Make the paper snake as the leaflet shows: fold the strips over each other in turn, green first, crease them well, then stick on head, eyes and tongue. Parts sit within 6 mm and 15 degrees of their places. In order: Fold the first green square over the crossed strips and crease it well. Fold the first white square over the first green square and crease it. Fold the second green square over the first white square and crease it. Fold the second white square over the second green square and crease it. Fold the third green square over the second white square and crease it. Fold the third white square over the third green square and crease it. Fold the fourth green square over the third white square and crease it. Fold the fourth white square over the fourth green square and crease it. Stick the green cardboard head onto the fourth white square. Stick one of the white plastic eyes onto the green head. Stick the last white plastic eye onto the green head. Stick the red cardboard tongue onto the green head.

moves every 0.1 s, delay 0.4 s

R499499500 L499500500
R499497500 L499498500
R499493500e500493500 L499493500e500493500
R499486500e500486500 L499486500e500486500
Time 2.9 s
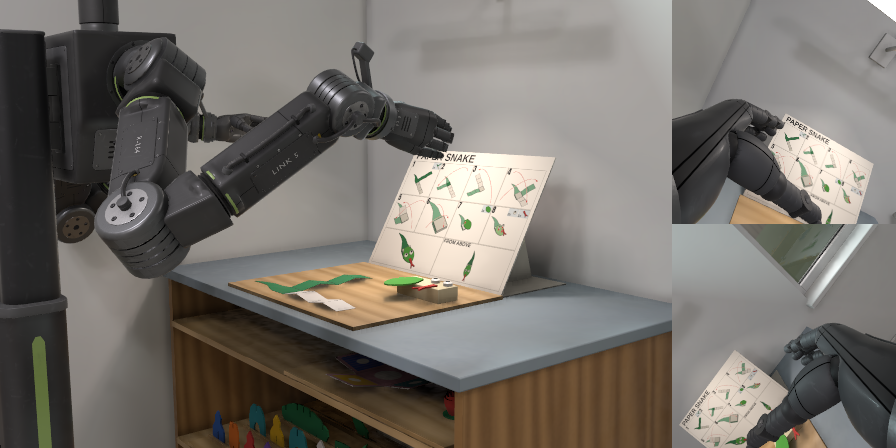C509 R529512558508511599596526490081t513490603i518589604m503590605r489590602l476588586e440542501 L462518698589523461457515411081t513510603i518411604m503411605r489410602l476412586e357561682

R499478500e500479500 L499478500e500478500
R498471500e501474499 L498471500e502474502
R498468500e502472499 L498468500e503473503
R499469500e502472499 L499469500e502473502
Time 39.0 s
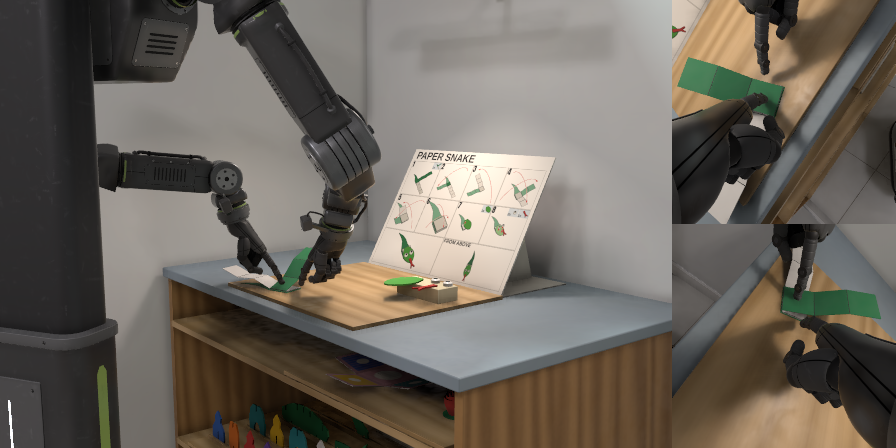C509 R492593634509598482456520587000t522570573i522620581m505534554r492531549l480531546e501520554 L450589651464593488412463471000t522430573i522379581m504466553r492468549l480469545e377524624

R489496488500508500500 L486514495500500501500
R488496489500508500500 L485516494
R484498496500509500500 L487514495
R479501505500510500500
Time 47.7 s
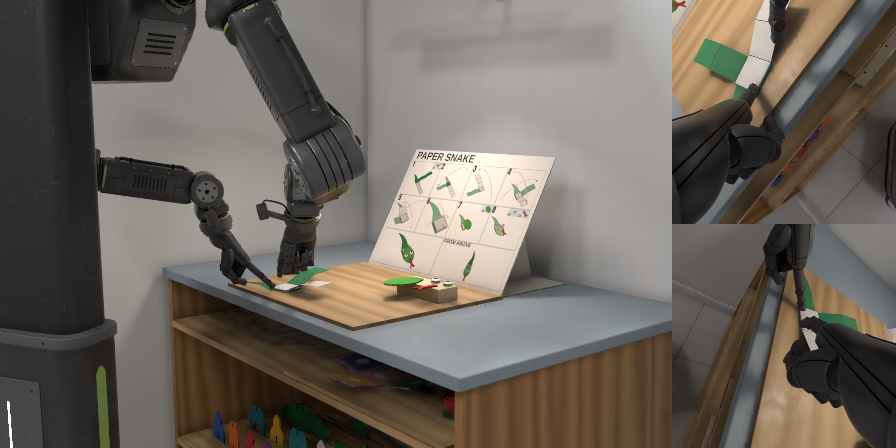C509 R479586622505598480475520595000t522570573i522620581m505534554r492531549l480531546e496522538 L443594648467593485415464462000t522430573i523369565m504466553r492468549l480469545e369525625

R507501506500496500500
R515502513501493501500
R525503523502491501500
R532504529502490501500
R537504535502490501500
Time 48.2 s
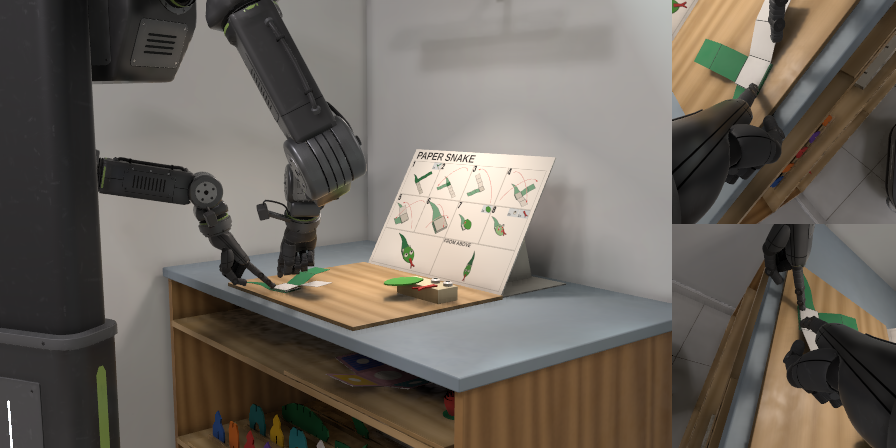C509 R479586622505598480475520595000t522570573i522620581m505534554r492531549l480531546e496523537 L443594648468594485414465462000t522430573i523369565m504466553r492468549l480469545e368525625

R539504537502490501500
R536506537503490501500
R530509534503489501500
R522514528503489501500
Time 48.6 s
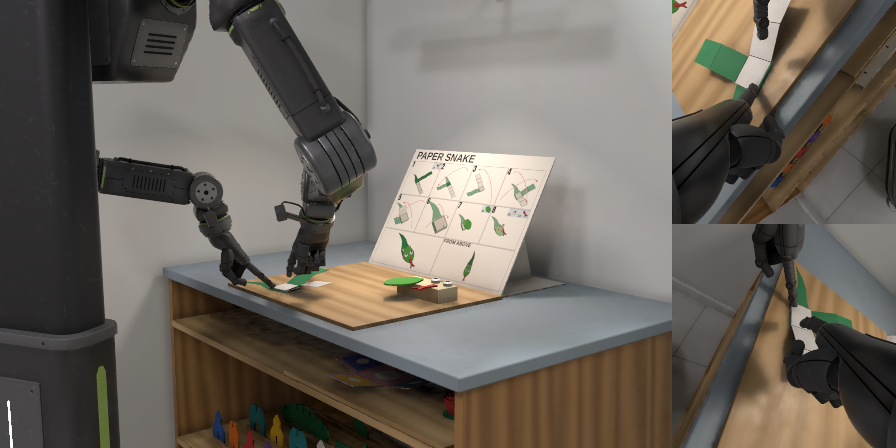C509 R486587628506598482466519592000t522570573i522620581m505534554r492531549l480531546e500521544 L443594648468594485414465462000t522430573i523369565m504466553r492468549l480469545e368525625

R514517522503490500500
R504514517502493500500 L496506498
R496508513
R490503511
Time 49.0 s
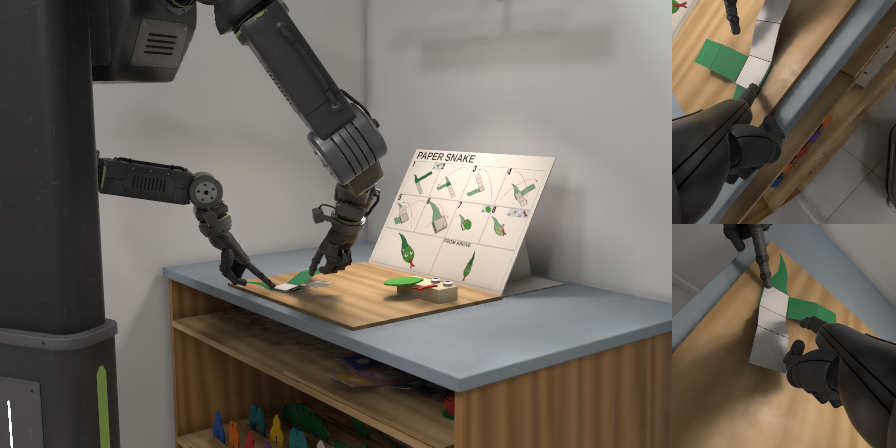C509 R498590640507599485454516587000t522570573i522620581m505534554r492531549l480531546e504519557 L443594648468594485414465462000t522430573i523369565m504466553r492468549l480469545e368525625

R489500510 L497505498
R490494507499500499500 L500502500
R493488502497500497500 L504499502498500505500
R493483497495499496500 L504500503500502500500
